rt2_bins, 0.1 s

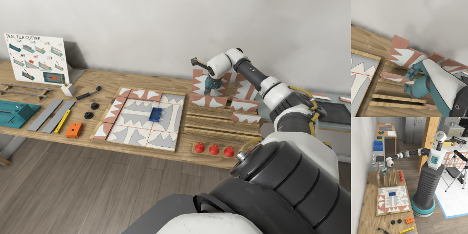R 433 -588 151, 7 17 -98, 42 -90 -13, 18, tips 15 32 124, 23 65 125, 6 64 125, -10 40 65, -21 39 59. Base. Head -40 50. Camera 50 -56 706, 49 -41 -77, -64 -77 0

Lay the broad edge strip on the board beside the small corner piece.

0 128 121 124 117 129 145 197 128 128 128 128 128 128 128 128 128 128 128 128 128 128 128 128 128 128 128 128
